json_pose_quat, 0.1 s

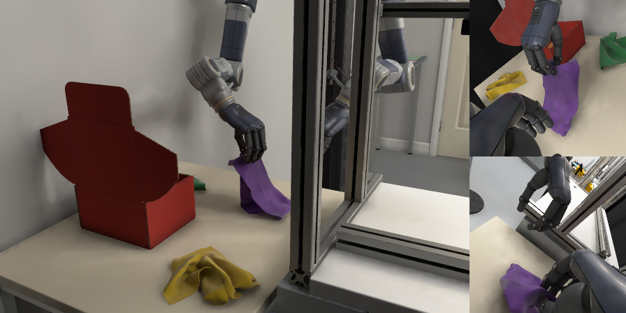R 466 11 142, -1 3 -100, -3 100 3, 4, tips 15 39 122, 21 58 124, 4 59 124, -13 55 122, -28 57 110. L 362 141 141, -11 -23 -97, -89 46 -1, 37, tips 15 -21 124, 21 -73 125, 4 -73 125, -13 -74 122, -27 -76 109. Base. Camera 1452 559 549, -81 -49 -34, -51 86 -3
{"right": {"position": [0.466, 0.011, 0.142], "rotation": [0.003, 0.014, -1.000, -0.015], "gripper": 0.004, "thumb": [0.015, 0.039, 0.122], "index": [0.021, 0.058, 0.124], "middle": [0.004, 0.059, 0.124], "ring": [-0.013, 0.055, 0.122], "little": [-0.028, 0.057, 0.110]}, "left": {"position": [0.362, 0.141, 0.141], "rotation": [0.106, 0.515, -0.848, 0.069], "gripper": 0.037, "thumb": [0.015, -0.021, 0.124], "index": [0.021, -0.073, 0.125], "middle": [0.004, -0.073, 0.125], "ring": [-0.013, -0.074, 0.122], "little": [-0.027, -0.076, 0.109]}, "base": [0.000, 0.000, 0.000]}

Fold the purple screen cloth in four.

{"right": {"position": [0.468, 0.009, 0.159], "rotation": [0.003, 0.004, -1.000, -0.030], "gripper": 0.001, "thumb": [0.016, 0.041, 0.122], "index": [0.021, 0.057, 0.124], "middle": [0.004, 0.059, 0.125], "little": [-0.028, 0.058, 0.110]}, "left": {"position": [0.360, 0.143, 0.145], "rotation": [0.138, 0.545, -0.821, 0.093], "gripper": 0.040, "thumb": [0.015, -0.019, 0.124], "index": [0.021, -0.074, 0.125], "middle": [0.004, -0.074, 0.125], "ring": [-0.013, -0.075, 0.122], "little": [-0.027, -0.077, 0.109]}}
